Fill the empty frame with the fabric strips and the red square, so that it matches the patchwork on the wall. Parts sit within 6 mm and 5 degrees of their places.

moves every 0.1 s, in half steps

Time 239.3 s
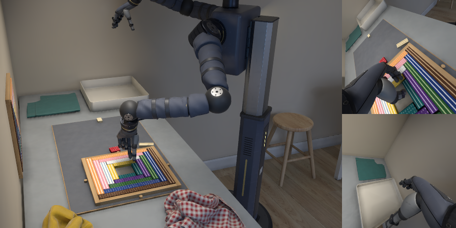C524 R439597738500600500412500548096t515488623i521606624m504606625r487607622l472604602e522575772 L465689569506597475522475406027t515474624i523432625m506432625r490460566l478461560e540622551

L523498600517514504500
L523500600518512502500
L523500600518512502500
L522500599517514501500
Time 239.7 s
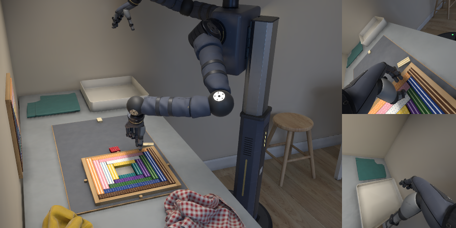C524 R439597738500600500412500548096t515488623i521606624m504606625r487607622l472604602e522575772 L469688591502599487513487402027t515474624i523432625m506432625r490460566l478461560e543627553

L523504597517514501500
L521508592517512501500
L518510573514510501500
L512510552513508502500
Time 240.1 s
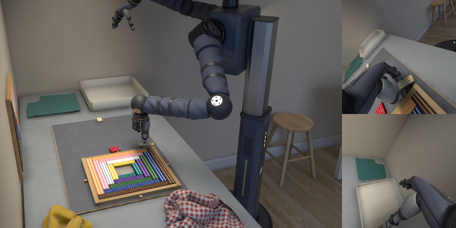C524 R439597738500600500412500548096t515488623i521606624m504606625r487607622l472604602e522575772 L473690609500600497504497400027t515474624i523432625m506432625r490460566l478461560e543631556

L506506527508506500500
L502502509
hold
hold
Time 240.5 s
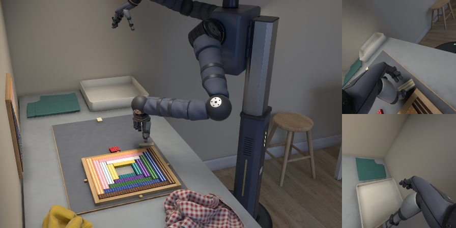C524 R439597738500600500412500548096t515488623i521606624m504606625r487607622l472604602e522575772 L474691612500600500502500400027t515474624i523432625m506432625r490460566l478461560e542633557

L501514499500498500500
L503528500
L503532500
L500528500
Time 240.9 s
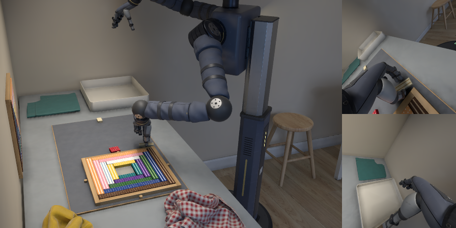C524 R439597738500600500412500548096t515488623i521606624m504606625r487607622l472604602e522575772 L474696611500600500503500400027t515474624i523432625m506432625r490460566l478461560e543634558

L500520500
L500512500
hold
hold
Lt500497500i500504500m500504500
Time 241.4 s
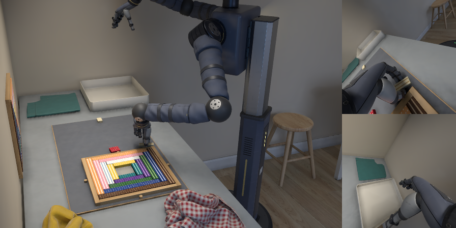C524 R439597738500600500412500548096t515488623i521606624m504606625r487607622l472604602e522575772 L474698611500600500503500400027t515474624i523432625m506432625r490460566l478461560e543635559

Lt500496500i500505500m500505500
Lt500496500i500506500m500505500
Lt500501500i500503500m500505500
Lt500497499m500501499r500500499l501500499
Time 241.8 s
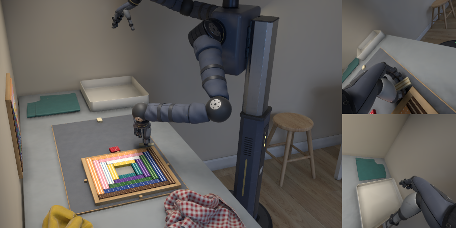C524 R439597738500600500412500548096t515488623i521606624m504606625r487607622l472604602e522575772 L474698611500600500503500400021t515473625i524437626m506437626r490460566l478461560e543635559

Li500501499r500500497l501500498
L500498500
L500486500l500499498
L500474500501498501500
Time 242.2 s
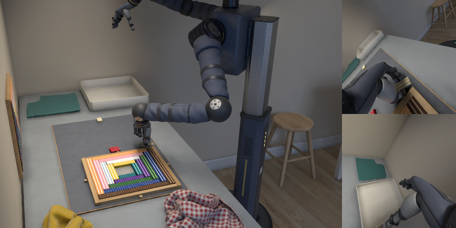C524 R439597738500600500412500548096t515488623i521606624m504606625r487607622l472604602e522575772 L474697611500600500503500400021t515472624i524436625m506436625r490460564l479461558e543635559

L501478501503490500500
L503492500504478499500r500499499
L501500499506470500500
L501500499507464502500
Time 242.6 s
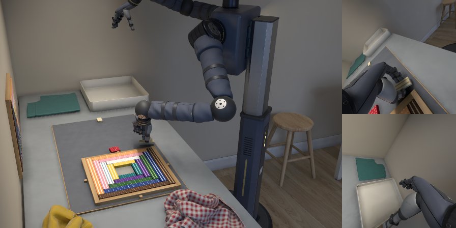C524 R439597738500600500412500548096t515488623i521606624m504606625r487607622l472604602e522575772 L474695611500600503517503401021t515472624i524436625m506436625r490459563l479460557e548635560

L500500500506462503500
L500500500506462503500
L501500499506462503500
L501500499506462503500
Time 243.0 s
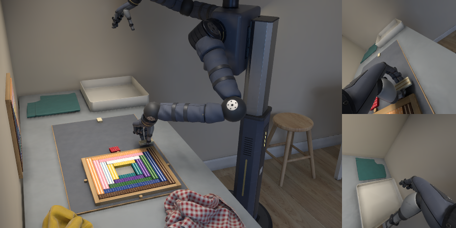C524 R439597738500600500412500548096t515488623i521606624m504606625r487607622l472604602e522575772 L474695611497600507544508410021t515472624i524436625m506436625r490459563l479460557e559637566

L501500499506462503500
L503500500507462505500
L503500500505462506500
L501500501505462506500
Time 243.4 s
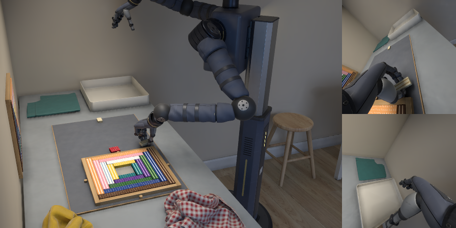C524 R439597738500600500412500548096t515488623i521606624m504606625r487607622l472604602e522575772 L474695611491599510567513427021t515472624i524436625m506436625r490459563l479460557e569639574

L501500501504462504500e542504538
L500498497504462504500e539500535
L495488483503462506500
L489478467504462507500
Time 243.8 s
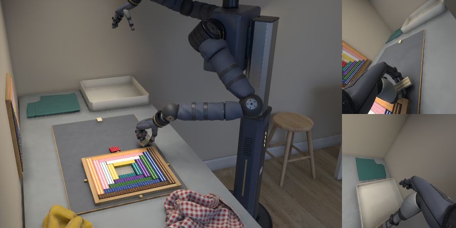C524 R439597738500600500412500548096t515488623i521606624m504606625r487607622l472604602e522575772 L474694610485598509584518449021t515472624i524436625m506436625r490459563l479460557e578641583

L479472444504462507500
L473472425503462506500
L467484416501460507500t501497500l500500499
L466496412501460507500
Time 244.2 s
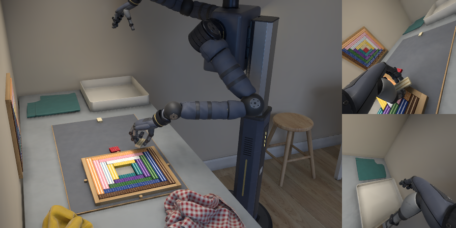C524 R439596738500600500412500548096t515488623i521606624m504606625r487607622l472604602e522575772 L468689595478597506594523475021t515472624i524436625m506436625r490459563l478460557e580643589

L466500412501462507500
L468500413500462506500
L468500413498462507500e471526513
L466502415498462507500e467526511
